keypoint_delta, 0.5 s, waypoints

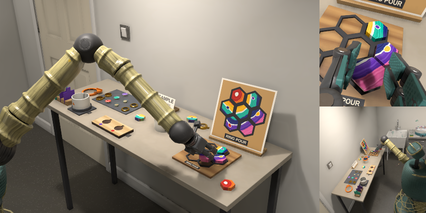R 179 837 1307, 51 69 51, 70 1 -71, 49. Base. Camera 910, -1 43 90, 100 2 0

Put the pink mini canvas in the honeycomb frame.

R502518502505501496495500508 B500500500
